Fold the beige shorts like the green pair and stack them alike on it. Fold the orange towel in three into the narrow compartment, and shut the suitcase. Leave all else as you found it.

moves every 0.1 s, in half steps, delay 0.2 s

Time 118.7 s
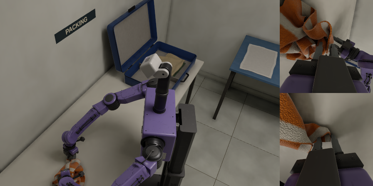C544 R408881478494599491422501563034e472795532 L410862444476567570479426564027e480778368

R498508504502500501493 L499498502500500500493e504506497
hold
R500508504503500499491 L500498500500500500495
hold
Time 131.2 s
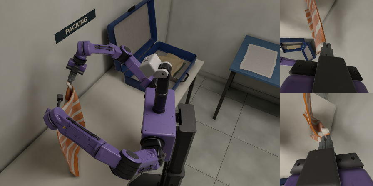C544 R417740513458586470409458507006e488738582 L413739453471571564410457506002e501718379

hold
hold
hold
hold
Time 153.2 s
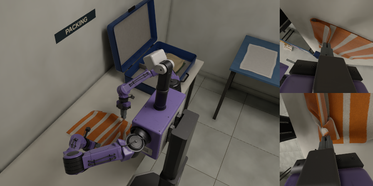C544 R490860551503590457418527551005e558783613 L452860492551576541419526552002e441765407

R471536520500502500500 L467536520
R469536519 L467536520e487530533
R471536520e485512495 L465534519e489532532
R470534517e476516491 L467534518500502500500e492530532
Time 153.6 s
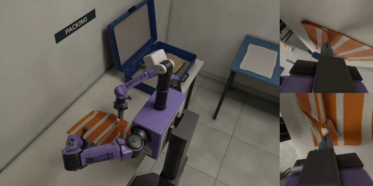C544 R484866555503590457419527552005e554787611 L446866495551576541419526553002e438769413

R472532518 L470532517e493530530
R473532516 L473532516e493526534
R474530519 L473530516e495526529
R474528519 L473528516
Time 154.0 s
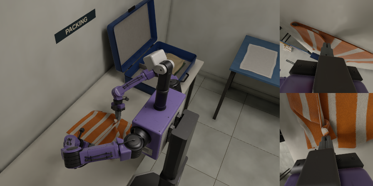C544 R479872558503590457419527552005e550790610 L441872499552576540420526554002e437775419

R476530518 L475530515
R484520510 L482520511
R491510505 L490510507
L497502501
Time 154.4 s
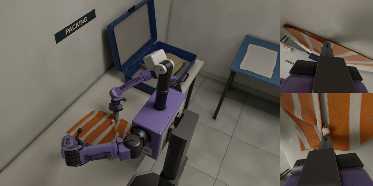C544 R475877560503590457419527552005e546792608 L437877501552576540420526554002e436779424

hold
hold
R505500498
R510500493
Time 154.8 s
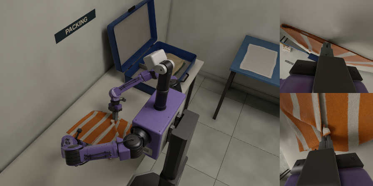C544 R475877560502590457419527552005e546792608 L437877502551576540420526553002e436779424

R513500491
R514500489501502498510
R510500493501502498508
R506498496500500500511
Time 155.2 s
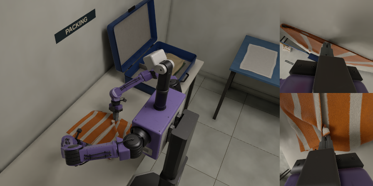C544 R476877559502590457419527552008e547792608 L436877502551576540420526553002e436779424

R502498501500500500500
R502496501500500500522
hold
R501494503500500500505
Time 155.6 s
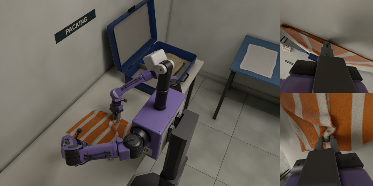C544 R477877559502591458419527553040e548792608 L436877501551576540420526553002e436779424

R507482510
R512468517500500500505
R517458521
R519456525502500501500e533480513
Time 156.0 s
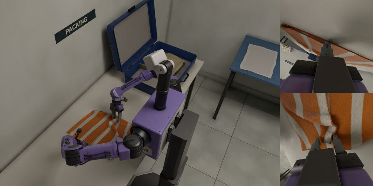C544 R478874560502591458419527553050e549790609 L436877501551576540420526553002e436779424

R524456533508498506500e543474516
R529456547519496511500e558468518
R535456556526496515500e565464517
R539454558528496515500e571468513
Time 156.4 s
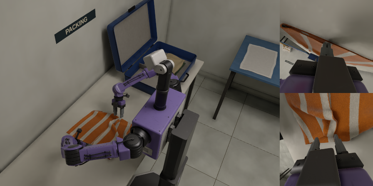C544 R482866566500592462418522553050e556785612 L436877501551576540420526553002e436779424

R536454559529496518500
R534456555527494517500
R523470540519496511500
hold
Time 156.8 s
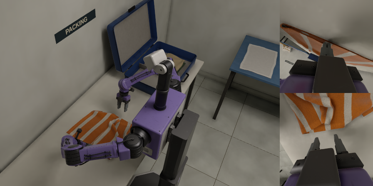C544 R489859576491597478416504553050e569780614 L436877502551576540420526553002e436779424

hold
hold
hold
hold
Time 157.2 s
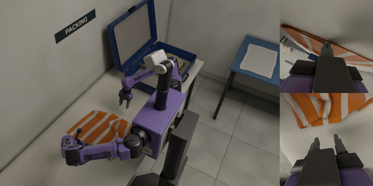C544 R490857578489598482415500553050e572778614 L436877501551576540420526553002e436779424

R491506491495508491497
R479512484491514482495
R468518478488520474500
R466520478487520472500
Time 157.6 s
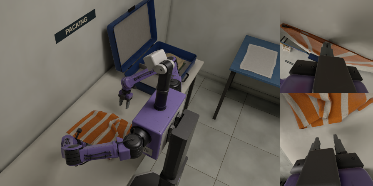C544 R490857578491598481416503555045e572779614 L437877501551576540420526553002e436779424

R466520478487522472500
R469518477486522474496
R467518476486522474500
R467518476486520474500e436520481
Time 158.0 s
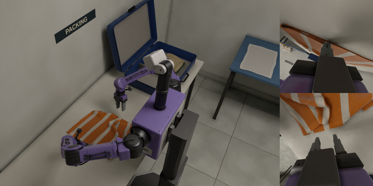C544 R484861574504596473426521563041e559780613 L436877501551576540420526553002e436779424

R465518475486520474500e438522477
R467516476486522474496
R467516476486522474500
R467516476486522474500
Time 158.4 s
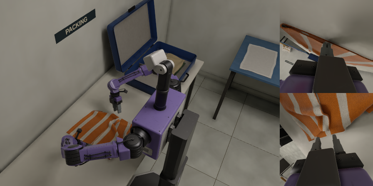C544 R477864569517591463441540570037e544784609 L436877501551576540420526553002e436779424

R465518475486520474500
R467518476487520476500
R478522481491514482500
R493528486495508491497
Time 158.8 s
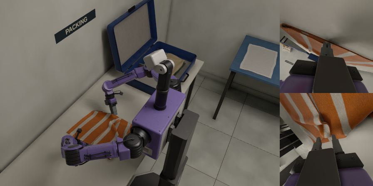C544 R472867566525585453455553572037e536787605 L436877501551576540420526553002e436779424

R503532493
R506534492
R505534494e499520493
R503532493e503522493
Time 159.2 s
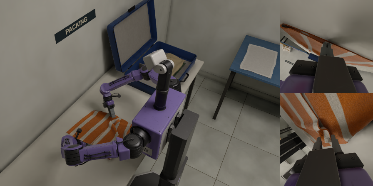C544 R471872563527582449462558572034e530790601 L436877501551576540420526553002e436779424

R503522495
hold
hold
hold
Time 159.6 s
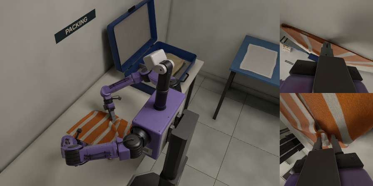C544 R471877562527582450462557572034e530793600 L436877501551576540420526553002e436779424

R504500495
R507500490
R511500485
R511500485
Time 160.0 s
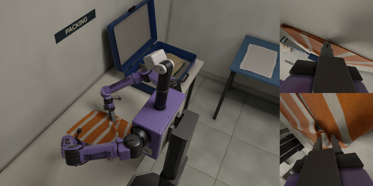C544 R471877562527582450462557572034e531793600 L436877501551576540420526553002e436779424

R511500485
R511500485
R511500485
R510500487499500502492
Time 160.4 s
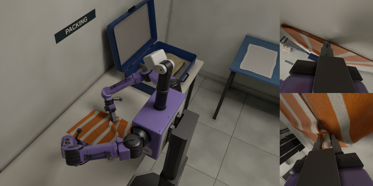C544 R473877559527582450462557573034e532793601 L436877501551576540420526553002e436779424

R506502492
R504504497500500500491
R499504502500500500500
R497504505500500500492
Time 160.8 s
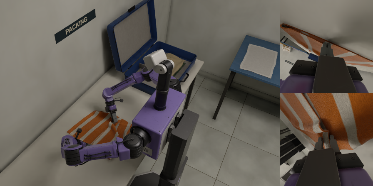C544 R475877557526582449461557572017e533793601 L436877501551576540420526553002e436779424

R497504505
R497504505500500500495
R497504505500500500495
R497504505
